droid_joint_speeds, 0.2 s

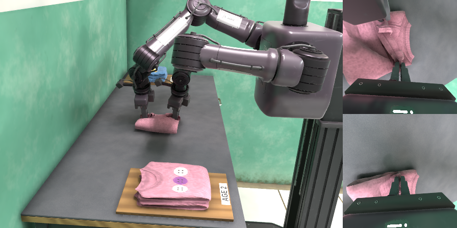R joints 114 5 -140 78 -69 28 -24, 545 -181 813, -5 -34 -94, -3 -94 34, 5. L joints 96 -2 -104 89 -54 0 165, 419 -188 813, 9 -37 -92, -31 -89 33, 4. Torso joints 619. Base. Camera 374 1083 1317, 5 -93 -37, -100 -6 3

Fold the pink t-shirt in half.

[-0.02, 0.00, -0.01, 0.00, 0.02, -0.02, 0.01, 0.94, -0.06, -0.01, 0.03, -0.04, -0.04, -0.04, -0.05, 1.00, 0.003, 0.000, 0.000, 0.00]
